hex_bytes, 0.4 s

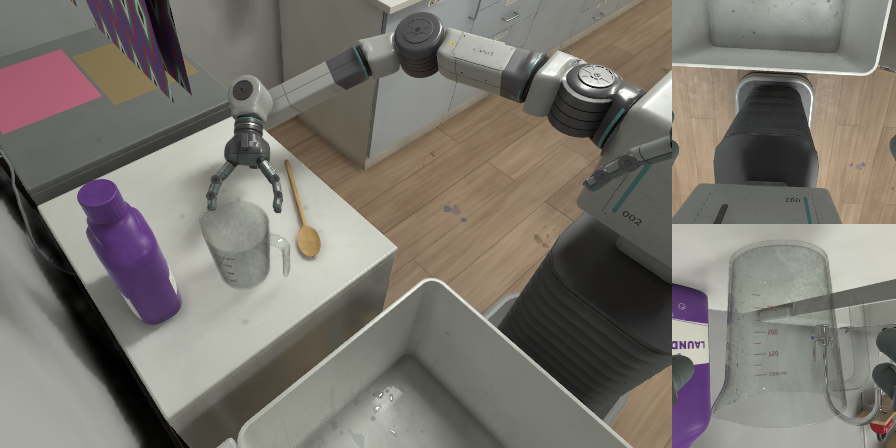R -156 704 607, 2 41 -91, 100 0 2, 112, tips 0 -65 146, 12 64 147, -12 64 147. L 360 368 309, 0 100 0, -65 0 76, 126, tips 0 75 145, 12 -74 147, -12 -74 147. Camera 805, 3 78 62, 100 -4 0

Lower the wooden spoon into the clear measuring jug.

8D09126667A0B6F75B55080086780180074580080072D7F38057FC802800800800000800800800800800800800800800
